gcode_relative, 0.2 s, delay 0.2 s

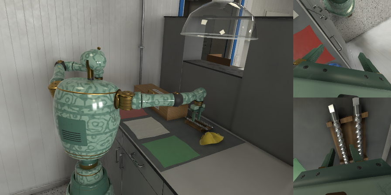R 470 -657 965, 0 1 -100, 76 -65 -1, 46. L 394 122 1070, 0 0 -100, 0 100 0, 110. Base. Camera -1015 -658 1644, 91 25 -34, 28 -96 5

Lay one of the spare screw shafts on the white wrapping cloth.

T1 G91 G1 X0.3 Y0.9 Z-4.7
